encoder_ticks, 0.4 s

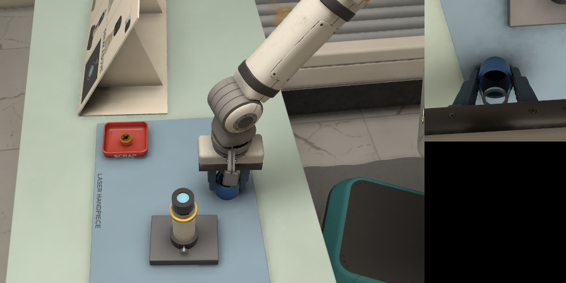R joints -40 47 92 0 41 111, 513 380 37, 1 0 -100, 94 34 0, 46. Torso joints 557. Camera 403 920 880, 16 -59 -79, -96 -29 3
1592,2582,3093,2043,2516,3308,46,557

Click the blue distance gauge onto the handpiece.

1584,2514,3050,2043,2625,3315,36,557
